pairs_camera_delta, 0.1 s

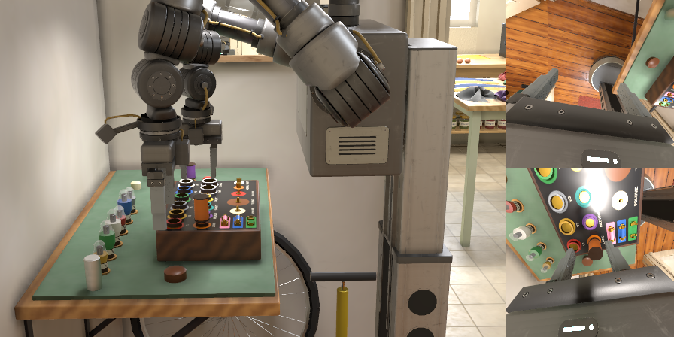R -124 11 1522, 1 96 28, 100 -1 0, 56. L -145 66 1084, 2 96 29, -1 -29 96, 110. Base. Camera 644, -2 -96 -29

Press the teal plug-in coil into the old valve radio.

R: position x=-11 y=-14 z=+58 rotation rx=+0.1 ry=+0.0 rz=-0.1 | L: position x=+0 y=+0 z=+1 rotation rx=-0.1 ry=+0.0 rz=+0.0 | base forward=+0 left=+0 turn_left=+0.0
